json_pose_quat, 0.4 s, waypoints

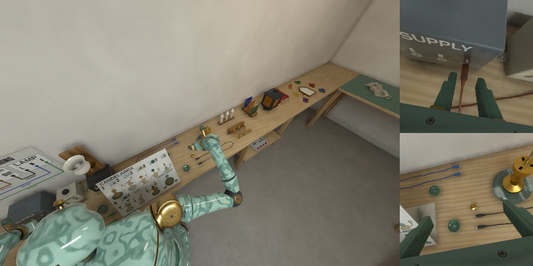R 337 -555 306, 64 1 -77, 1 -100 -1, 110. L 533 446 76, 59 -4 -81, -5 -100 1, 30. Base. Camera -97 -286 1048, 52 -35 -78, -56 -83 -1
{"right": {"position": [0.337, -0.555, 0.306], "rotation": [0.004, -0.941, -0.002, -0.338], "gripper": 0.110}, "left": {"position": [0.533, 0.446, 0.076], "rotation": [0.012, 0.951, -0.021, 0.308], "gripper": 0.030}, "base": [0.000, 0.000, 0.000]}

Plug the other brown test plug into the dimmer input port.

{"left": {"position": [0.504, 0.426, 0.116], "rotation": [0.053, 0.938, -0.154, 0.305]}, "base": [0.000, 0.000, -0.001]}
